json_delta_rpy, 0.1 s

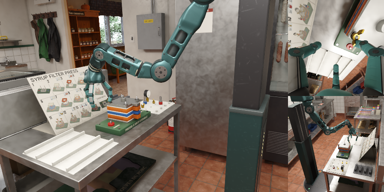R 520 184 132, 0 0 -100, -100 6 0, 94, tips 0 -53 152, 52 30 153, -46 26 152. Base. Camera -231 902 435, 53 -80 -27, -84 -54 -4

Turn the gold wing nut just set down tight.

{"arm": {"position": {"x": -1.2, "y": -0.5, "z": -0.2}, "grip": 0.59, "index": {"index_x": -1.4, "index_y": -0.9, "index_z": 0.0}}}
